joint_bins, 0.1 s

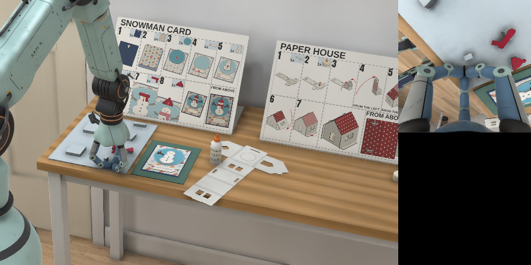R joints -5 39 113 -3 19 50, 418 43 3, 1 0 -100, 74 -68 0, 6, tips 0 -11 132, 10 5 132, -10 5 132. Torso joints 244. Base. Camera -719 -980 1014, 72 47 -50, 57 -82 5

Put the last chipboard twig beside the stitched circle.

128 127 128 128 128 121 0 128 128 128 128 128 128 128 128 128 128 128 128 128
